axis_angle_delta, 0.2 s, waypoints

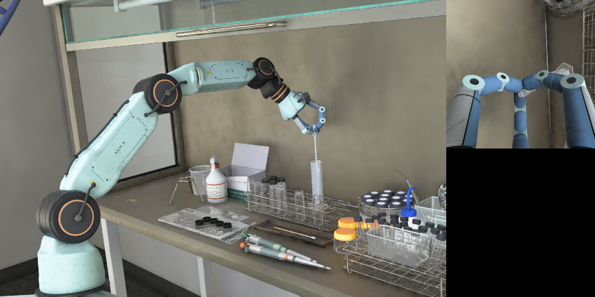R 414 -631 244, 6 -67 -74, -1 74 -67, 4, tips 0 -6 131, 10 5 132, -11 5 131. Camera -1171 -459 536, 98 8 -20, 6 -99 -9

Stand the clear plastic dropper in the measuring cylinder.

position: 0.0 0.1 -6.8; gripper: 0.0; thumb: 0.0 0.0 0.0; index: -0.3 -0.1 -0.1; middle: 0.3 -0.1 -0.1
